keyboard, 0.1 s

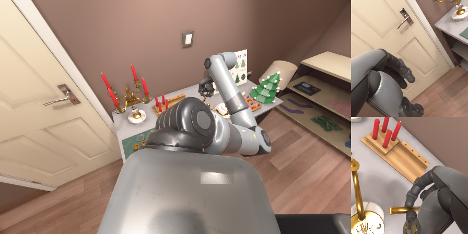R 180 456 538, 14 95 -29, -52 32 79, 0, tips 15 34 107, 24 51 109, 6 45 63, -14 43 56. L -467 279 -130, -2 100 1, 39 1 -92, 39, tips 17 -19 124, 26 -75 125, 6 -75 125, -13 -40 67. Base. Head -84 50. Camera 689, 0 77 64, 100 0 0

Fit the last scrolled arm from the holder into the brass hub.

R> d4 s3 q4
